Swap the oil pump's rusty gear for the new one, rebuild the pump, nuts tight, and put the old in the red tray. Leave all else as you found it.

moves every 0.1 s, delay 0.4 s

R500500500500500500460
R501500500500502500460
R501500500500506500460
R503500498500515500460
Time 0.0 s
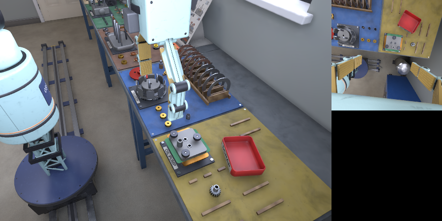C544 R494584352500600500540500408176e410428395

R505500496500526500460
R508500495500534500460
R510500494500538500460
R512500493500539500460
R513500492500540500460
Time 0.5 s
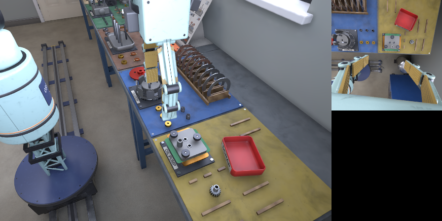C544 R495583351500600500526500403130e411428395

R512501492500540500460
R512500492500540499469
R512500492499539499500
R513500492499539500500
R512503492500539500500
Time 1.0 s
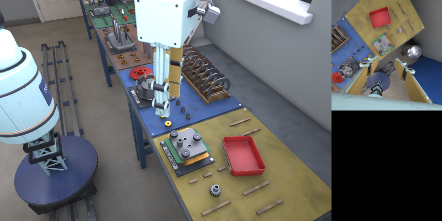C544 R501583348499600500458500409058e415431393

R512506492500540499500
R512514492500540499500
R513524493499540500500
R511537493499538500500
R508544494499537499500
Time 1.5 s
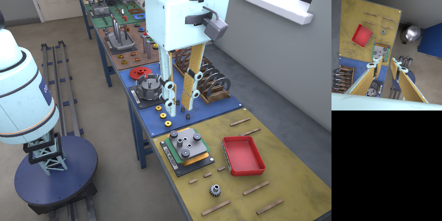C544 R507584344499600500409500459034e419435390

R506546495499529499500
R504547498500519499500
R501540500500509499500
R500530500
R500518500
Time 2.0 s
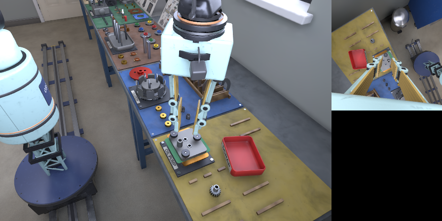C544 R512600340499600500403499526034e428444385

R500508500
R499502500
hold
hold
hold
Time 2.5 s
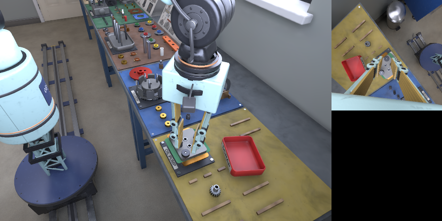C544 R513616340499600500407499537034e436453380

R500499500
hold
R500505500
R500513500
R501520500
R501519500
R500513500499500499500
